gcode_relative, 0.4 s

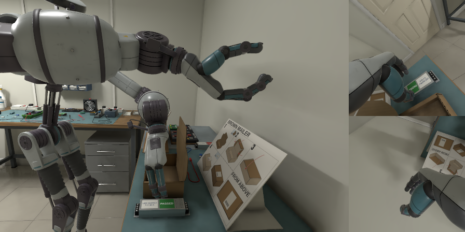R 895 -408 499, 92 -3 39, 39 10 -91, 48, tips 21 23 153, 30 92 155, 6 92 154. L 662 -328 110, 17 12 -98, -26 96 8, 60, tips 21 -18 153, 30 -98 155, 6 -98 154. Base. Camera 786 -828 468, -16 96 -23, 98 18 5

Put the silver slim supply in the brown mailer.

T2 G91 G1 X5.1 Y0.8 Z-32.9 A0.0 B0.0 C0.0 S60.5
